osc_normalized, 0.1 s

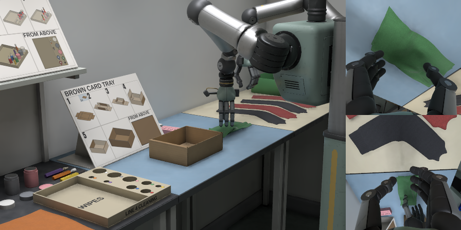R 551 -224 165, 0 0 -100, -98 -22 -1, 30, tips 0 -24 145, 23 23 147, 0 23 146, -23 23 147. L 473 -5 55, -1 1 -100, 71 -71 -2, 87, tips 0 55 145, 23 -50 147, 0 -49 147, -23 -49 147. Base. Camera -1010 1658 646, 71 -65 -25, -68 -74 -1

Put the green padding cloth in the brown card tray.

[0.000, 0.000, 0.000, 0.000, 0.000, 0.000, 0.52, 0.000, 0.000, 0.000, 0.000, 0.000, 0.000, 0.000, 0.000, 0.000, 0.000, 0.000, 0.000, 0.014, -0.016, 0.005, 0.000, 0.000, -0.115, -0.26, 0.000, 0.000, 0.000, 0.000, 0.008, 0.000, 0.000, 0.007, 0.000, 0.000, 0.007, 0.000, 0.000, 0.000, 0.000]
